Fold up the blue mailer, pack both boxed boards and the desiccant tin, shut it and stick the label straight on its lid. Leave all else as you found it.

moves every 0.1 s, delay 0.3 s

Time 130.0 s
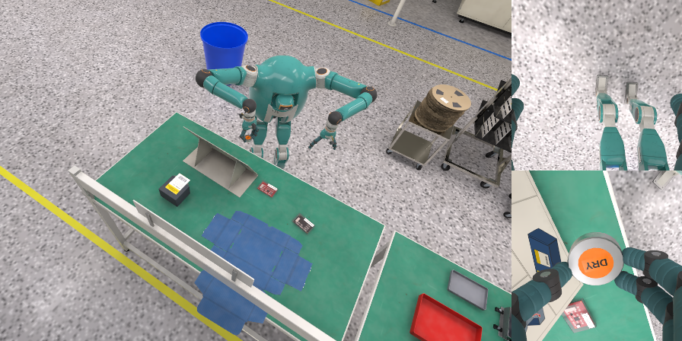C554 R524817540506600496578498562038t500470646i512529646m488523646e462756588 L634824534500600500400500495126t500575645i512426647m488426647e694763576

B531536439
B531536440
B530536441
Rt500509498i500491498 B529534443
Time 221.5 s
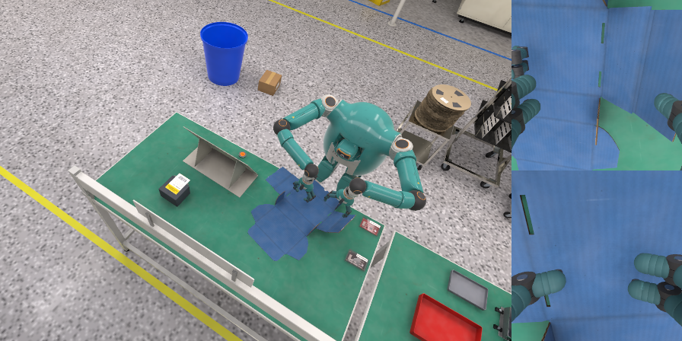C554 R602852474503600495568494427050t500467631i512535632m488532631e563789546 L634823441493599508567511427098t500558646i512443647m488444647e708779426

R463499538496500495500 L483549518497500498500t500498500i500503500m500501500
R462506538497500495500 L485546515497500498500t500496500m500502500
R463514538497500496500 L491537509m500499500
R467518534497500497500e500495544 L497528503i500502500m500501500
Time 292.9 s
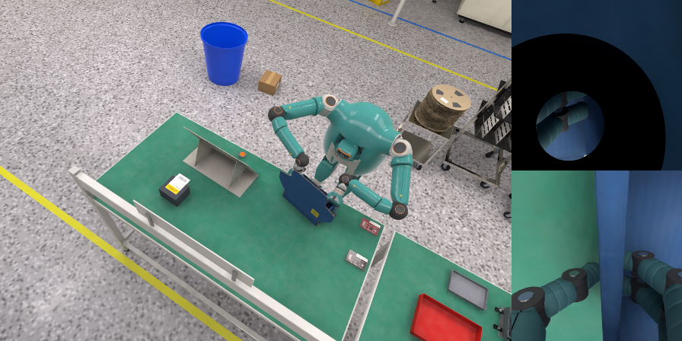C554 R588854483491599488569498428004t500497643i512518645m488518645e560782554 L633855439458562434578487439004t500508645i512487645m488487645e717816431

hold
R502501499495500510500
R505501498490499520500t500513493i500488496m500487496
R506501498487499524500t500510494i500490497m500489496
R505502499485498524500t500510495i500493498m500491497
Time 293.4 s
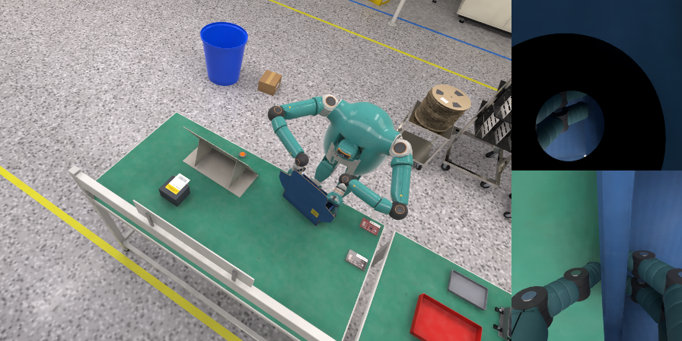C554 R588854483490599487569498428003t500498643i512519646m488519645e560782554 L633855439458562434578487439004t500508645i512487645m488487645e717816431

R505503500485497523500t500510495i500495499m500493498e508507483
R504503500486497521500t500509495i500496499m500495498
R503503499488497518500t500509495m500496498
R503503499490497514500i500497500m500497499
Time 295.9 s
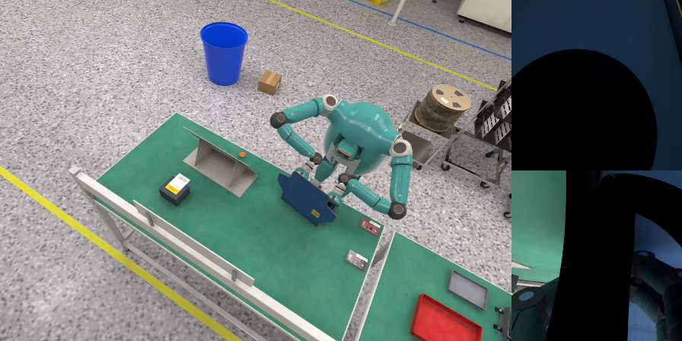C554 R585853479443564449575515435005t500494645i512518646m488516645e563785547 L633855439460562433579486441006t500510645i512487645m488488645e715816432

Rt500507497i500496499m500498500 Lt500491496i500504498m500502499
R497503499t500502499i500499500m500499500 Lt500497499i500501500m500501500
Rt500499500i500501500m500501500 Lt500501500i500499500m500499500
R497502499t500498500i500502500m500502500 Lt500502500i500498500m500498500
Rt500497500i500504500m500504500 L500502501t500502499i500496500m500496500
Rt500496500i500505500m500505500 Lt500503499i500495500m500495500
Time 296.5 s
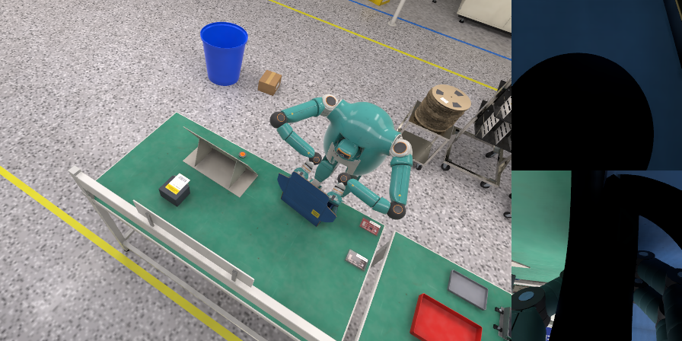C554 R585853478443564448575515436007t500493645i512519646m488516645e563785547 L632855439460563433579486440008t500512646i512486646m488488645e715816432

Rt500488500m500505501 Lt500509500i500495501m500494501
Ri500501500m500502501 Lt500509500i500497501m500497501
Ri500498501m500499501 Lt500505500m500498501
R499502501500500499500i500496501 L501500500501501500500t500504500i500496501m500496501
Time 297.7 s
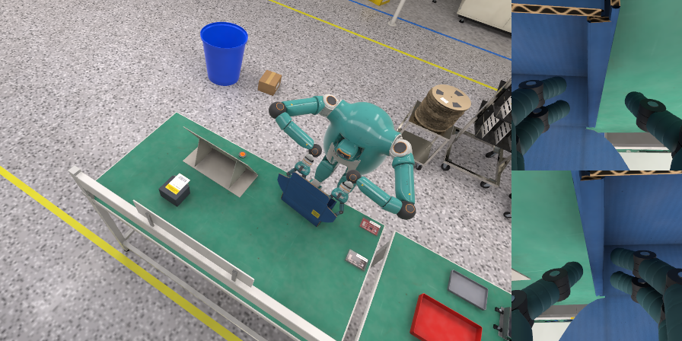C554 R589840482462581456575500434023t500479645i512520647m488519646e560772556 L636841441462582456575500434050t500534646i512466647m488468646e721804427

R503485504508500493500 L504486504509500493500
hold
L500501500
hold
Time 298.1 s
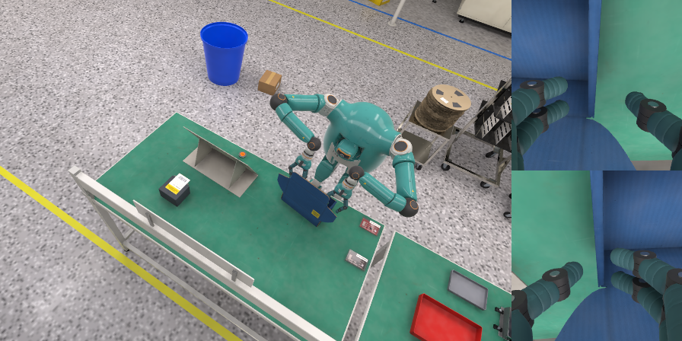C554 R591831485476592470575499434024t500479645i512520647m488520646e560764559 L639832444475593472575500434050t500534646i512467647m488468646e718796426

hold
hold
R501501501 L500500500
R501502501
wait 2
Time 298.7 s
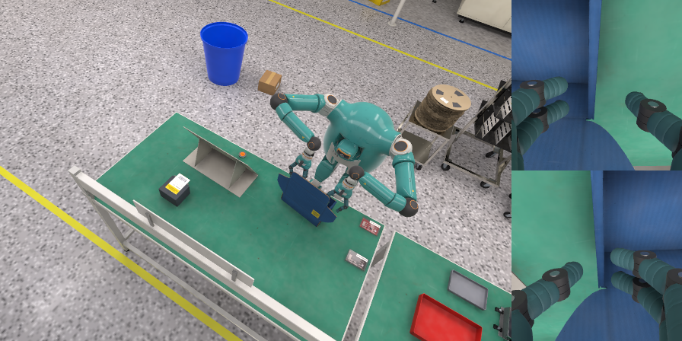C554 R592831485476592471575499434024t500479645i512520647m488520646e560764559 L639832444475593472575500434050t500534646i512467647m488468646e718796426

hold
Lt500508500i500492500m500491500
Lt500517500i500483500m500483500
Lt500523500i500476500m500476500
Lt500526500i500477500m500474500
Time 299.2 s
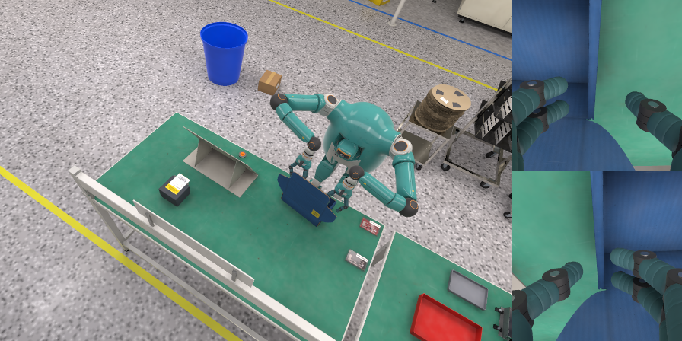C554 R592831485476592471575499434024t500479645i512520647m488520646e560764559 L639832444475593472575500434053t500536646i512466647m488466646e718796426

Lt500524500i500478500m500475500
Lt500518500
Lt500509500i500490500m500490500
Lt500504499i500494499
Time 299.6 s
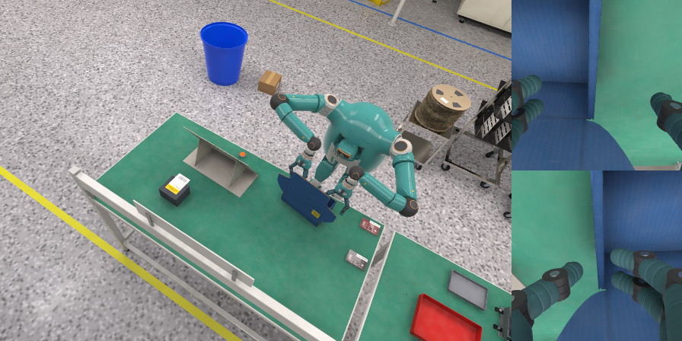C554 R592831485476592471575499434024t500479645i512520647m488520646e560764559 L639832444475593472575500434112t500566646i512438647m488436647e718796426

Lm500499500
R498499503500500499500 L513498499501499499500t500498500i500501500m500502500
R494496508499499497500 L537495497503498499500t500494502i500505501m500505501
R491494512498498497500 L554496495504496498500t500498500i500501500m500501500
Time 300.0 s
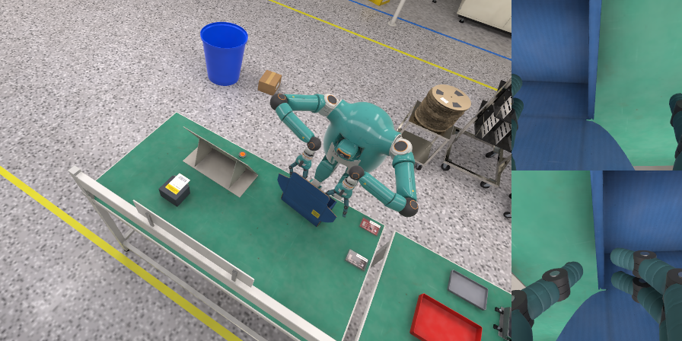C554 R592831485476592471575499434024t500479645i512520647m488520646e560764559 L639832444475593472575500434126t500575646i512427647m488426647e718796426

R491494513498498497500 L559502493504496498500t500496501i500503501m500503501
R491494513499498497500 L559508490504496497500t500502498i500498499m500499499
R490495513499498497500 L558512489504496497500t500502499
R490495512498499496500 L556513489505495498500
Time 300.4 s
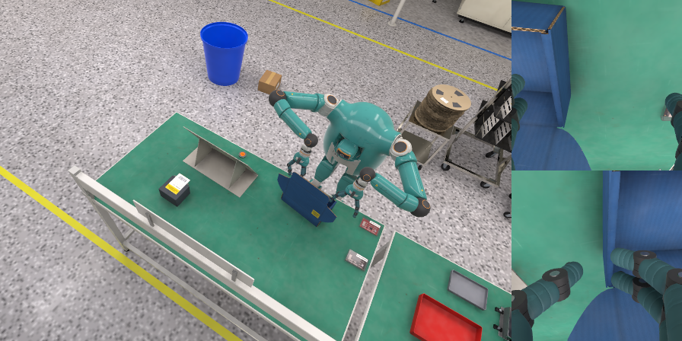C554 R589829489480593468577494436024t500479645i512520647m488520646e558763568 L659831441479595476578501437125t500571647i512430647m488429647e738793426

R490494513498499496500e499495527 L557514490505495498500i500499500
R490494513498498497500 L555515490504496497500
R490494513499498497500 L551518489504496497500
R490495512499498497500 L537522489
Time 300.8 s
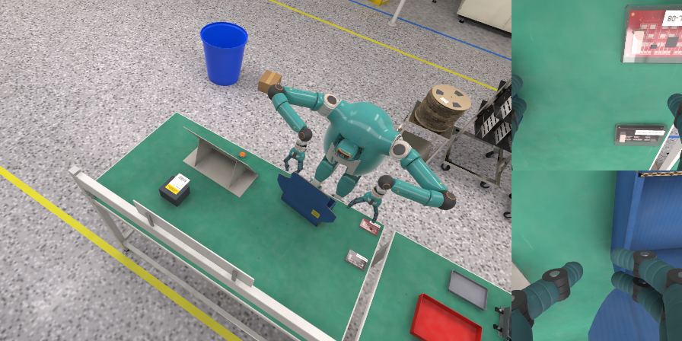C554 R585827495486593465578489438024t500479645i512520647m488520646e557762580 L684837436483597481582503443126t500573646i512428646m488428647e768781436

R490495512498498497500 L516528492501499499500
R492496509499499497500 L502525495
R496498504 L499513497
hold
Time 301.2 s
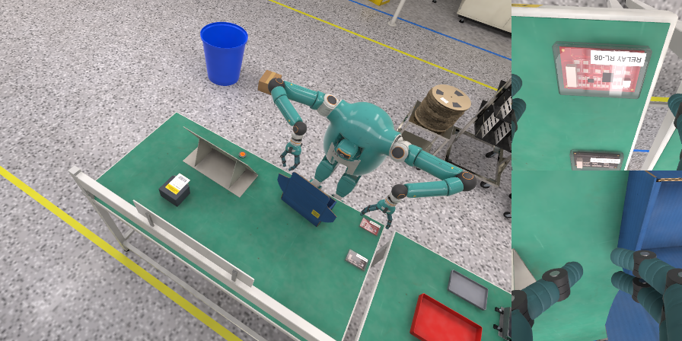C554 R581824501491592462579484441024t500479645i512520647m488520646e558761591 L700847432487598484584503446126t500573645i512428647m488428647e779766446

hold
hold
hold
hold
L500499500
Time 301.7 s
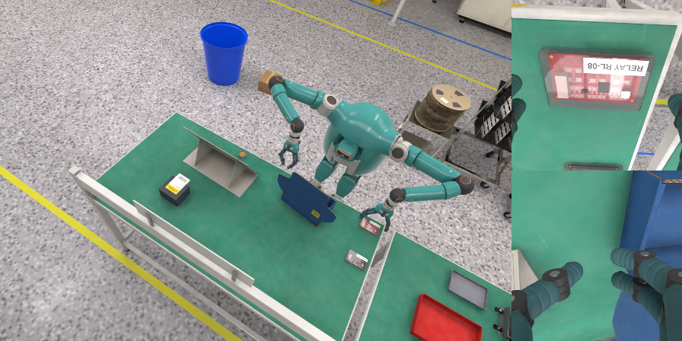C554 R580824502492592462579483441024t500479645i512520647m488520646e559761593 L700850431487598484584502446126t500573646i512428647m488428647e778770445

hold
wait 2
L498507499
L497514499
L499514500
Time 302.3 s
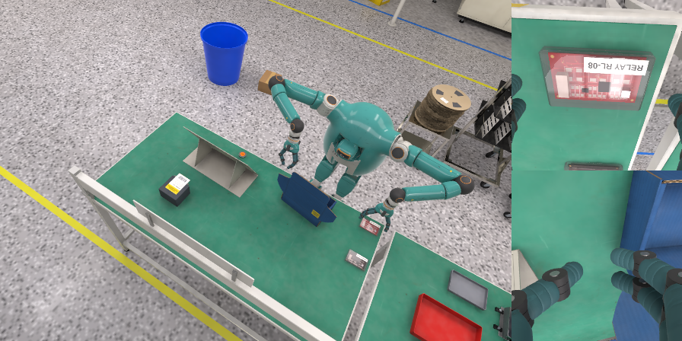C554 R580824502492592462579483441024t500479645i512520647m488520646e559761593 L700850431487598484584502446126t500573646i512428647m488428647e778769445

L500511500
L500510500
L500509500
L500505500
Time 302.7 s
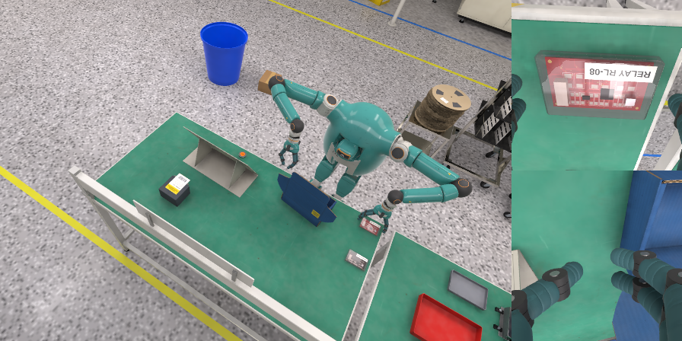C554 R580824502492592462579483441024t500479645i512520647m488520646e558761593 L699855431487598484584502446126t500573646i512428647m488428647e778775443

hold
hold
Lt500495500i500504500m500504500
Lt500488500i500512500m500512500
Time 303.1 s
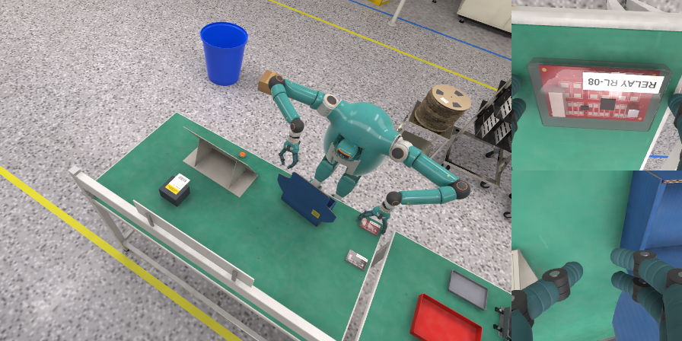C554 R580824502492592462579483441024t500479645i512520647m488520646e559761593 L699858431487598484584502446126t500573646i512428647m488428647e778777443

Lt500488500m500512500
Lt500491500i500511500m500511500
L500501500t500496500i500500499m500500499
Lt500502501i500501500m500501500
Lt500498502i500504501m500504501
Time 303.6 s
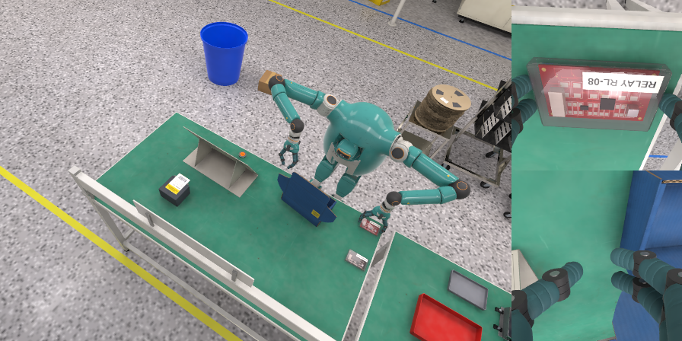C554 R580824502492592462579483441024t500479645i512520647m488520646e559761593 L699858431487598484584502446107t500563645i512439647m488439647e778777443

L500500500t500494503i500507502m500507502
Lt500493502i500506502
Lt500490501i500508501m500508501
hold
hold
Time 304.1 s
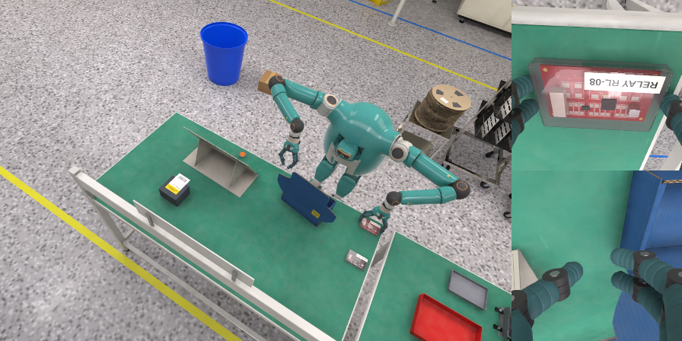C554 R580824502492592462579483441024t500479645i512520647m488520646e559761593 L699858431487598484584502446106t500563646i512440647m488441647e778777443

Lm500508501
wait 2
L500488500
L499474500
L491459502
L480452504500501500500
Re500500501 L465464507500502500500e476525477
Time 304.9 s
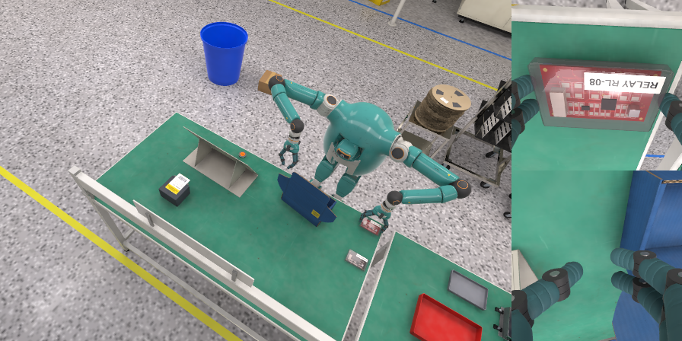C554 R580824502492592462579483441024t500479645i512520647m488520646e559761593 L699852431487598484584502446106t500563646i512441647m488441647e778773444

L451482510501503500500e455547464
L442491512500503500500
L437491513500503500500
L435492515500503500500
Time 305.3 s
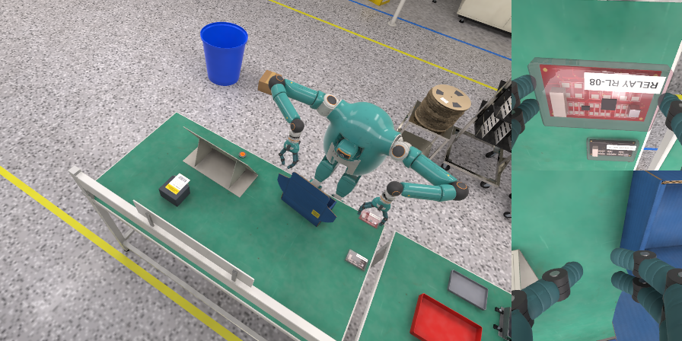C554 R580824502492592462579483441024t500479645i512520647m488520646e559761593 L685837434486598485583503444106t500563646i512441647m488441647e767782435

L435491515500504500500
L436492514500504500500e430498492
L437492514500504501500e434490498
L436492514500503501500e436494504
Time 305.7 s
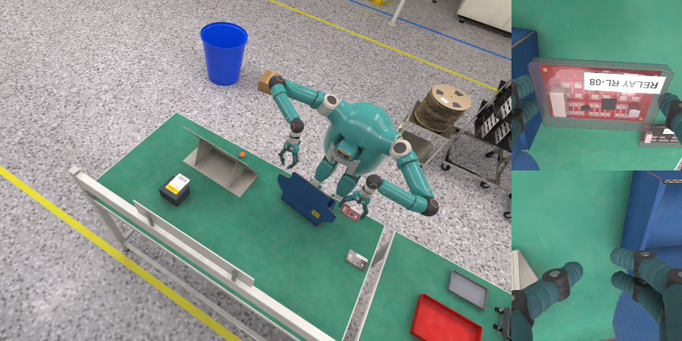C554 R580824502492592462579483441024t500479645i512520647m488520646e559761593 L657833441486598485580502440106t500563646i512441647m488441647e734794426

L436494514500503501500
L440503514500504501500
L445515513500504501500
L464530509
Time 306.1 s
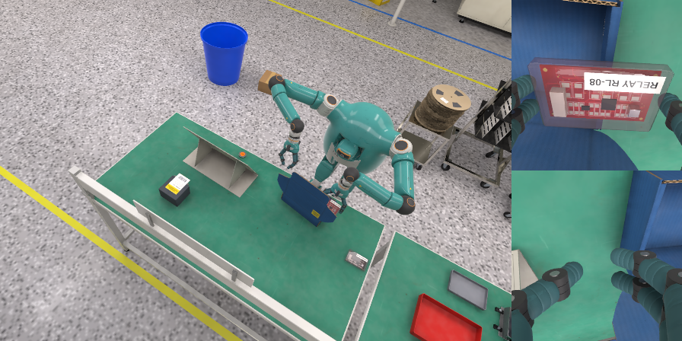C554 R580824502492592462579483441024t500479645i512520647m488520646e559761593 L629830448486598486577502436106t500563646i512441647m488441647e705791428

L485542504
L498547500
L501542499
L501532500
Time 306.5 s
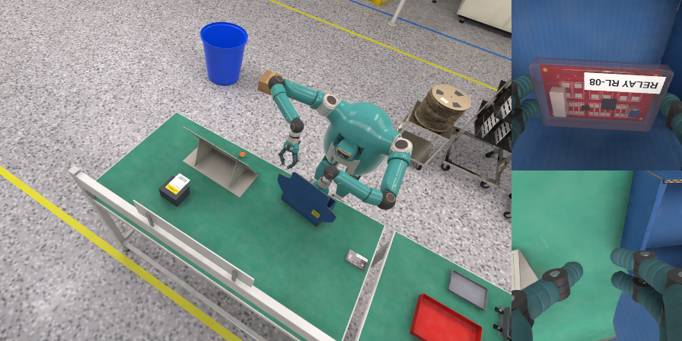C554 R580824502492592462579483441024t500479645i512520647m488520646e559761593 L613842452485598487575502433106t500563646i512441647m488441647e691797434

L501521501
L500510500
hold
hold
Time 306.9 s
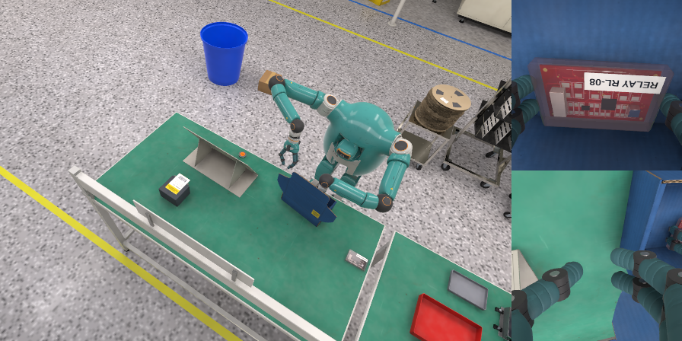C554 R580824502492592462579483441024t500479645i512520647m488520646e559761593 L613856452485598487575503433106t500563646i512441647m488441647e692805435

L501502500500500500500
hold
L500500500
hold
hold
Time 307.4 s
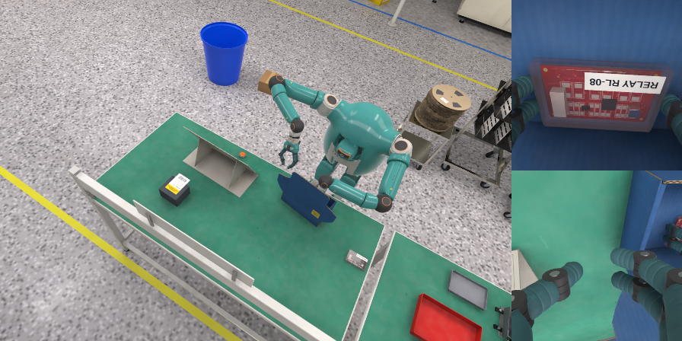C554 R580824502492592462579483441024t500479645i512520647m488520646e559761593 L613857452484598486574503433106t500564646i512441647m488441647e692805435

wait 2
Lt500496501i500504501m500504501
L501502499t500501500i500500501m500500501
Lt500502500i500498500m500498500
Lt500503500i500497500m500497500
L500502500t500503500i500496500m500496500
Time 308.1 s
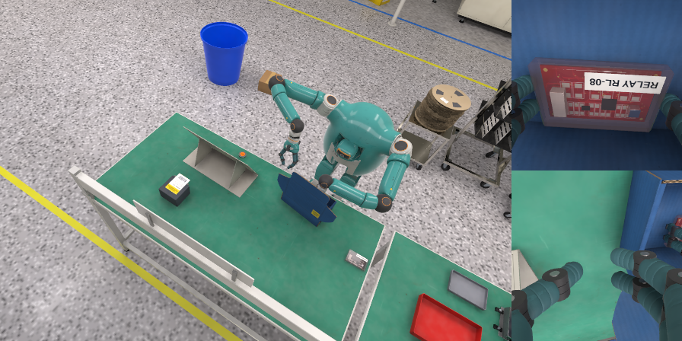C554 R580823502492592462579483441024t500479645i512520647m488520646e559761593 L613857452484598487574503433107t500564646i512440647m488440647e692805435

Lt500505500i500493500m500494500
Li500493500
Lt500503499i500495499
Li500499499
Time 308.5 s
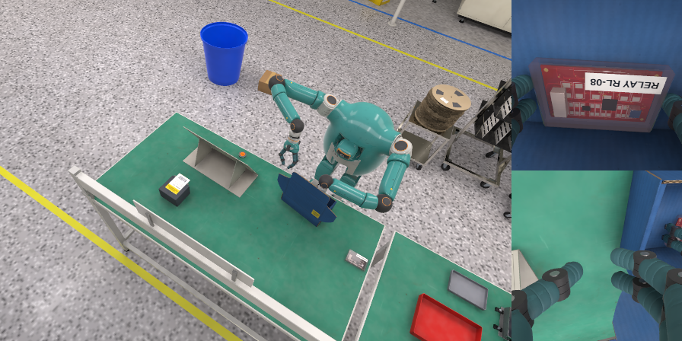C554 R580824502492592462579483441024t500479645i512520647m488520646e559761593 L613857452484598487574503433116t500568646i512435647m488435647e692805435

Li500501500
hold
hold
L500473500t500505500i500496500m500495500
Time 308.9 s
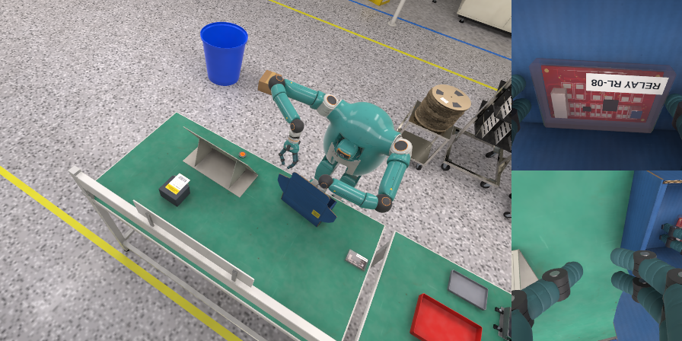C554 R580824502492592462579483441024t500479645i512520647m488520646e559761593 L613857452485598486575502433121t500570645i512432646m488433647e692805435

L502445499i500495500
L513439494t500502500i500497500
L529451488500498500500
L544469480500497500500t500499500
L555485474500497500500
